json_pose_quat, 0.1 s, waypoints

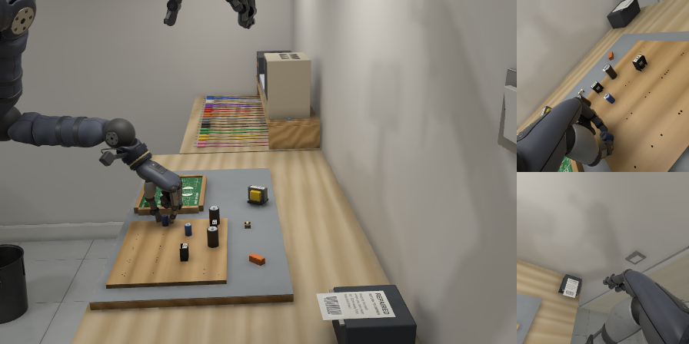R 591 12 528, 0 0 -100, 100 0 0, 96, tips 15 -12 123, 21 106 124, 4 106 125, -13 107 122, -28 104 102. L 338 335 48, 0 0 -100, -100 -4 0, 6, tips 15 -31 124, 15 -61 126, 6 -43 74, -10 -40 66, -22 -39 59. Camera 878 -752 585, -26 91 -34, 96 27 -2
{"right": {"position": [0.591, 0.012, 0.528], "rotation": [0.000, -0.707, -0.707, 0.000], "gripper": 0.096, "thumb": [0.015, -0.012, 0.123], "index": [0.021, 0.106, 0.124], "middle": [0.004, 0.106, 0.125], "ring": [-0.013, 0.107, 0.122], "little": [-0.028, 0.104, 0.102]}, "left": {"position": [0.338, 0.335, 0.048], "rotation": [0.002, 0.722, -0.692, 0.000], "gripper": 0.006, "thumb": [0.015, -0.031, 0.124], "index": [0.015, -0.061, 0.126], "middle": [0.006, -0.043, 0.074], "ring": [-0.010, -0.040, 0.066], "little": [-0.022, -0.039, 0.059]}}

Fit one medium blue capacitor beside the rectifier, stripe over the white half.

{"right": {"rotation": [0.000, -0.706, -0.708, 0.000]}, "left": {"gripper": 0.001, "thumb": [0.016, -0.035, 0.123], "index": [0.016, -0.056, 0.125], "middle": [0.006, -0.043, 0.073], "ring": [-0.010, -0.040, 0.065], "little": [-0.021, -0.038, 0.058]}}
